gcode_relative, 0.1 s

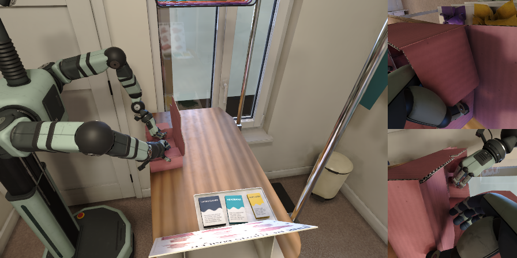R 530 -49 935, 53 14 -84, -12 99 9, 56, tips 12 7 104, 18 78 105, 3 72 105, -10 73 102. L 526 157 890, 72 18 -67, 7 94 33, 0, tips 14 -32 104, 18 -43 105, 4 -41 103, -10 -37 101. Base. Camera 491 -814 1661, 17 78 -60, 98 -20 1

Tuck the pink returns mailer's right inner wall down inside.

T1 G91 G1 X0.3 Y-0.5 Z-5.5 A-0.8 B-0.1 C-0.5 S45.3
T1 M100 (thumb) 0.9 5.8 0.0
T1 M100 (index) 0.0 -0.1 0.9
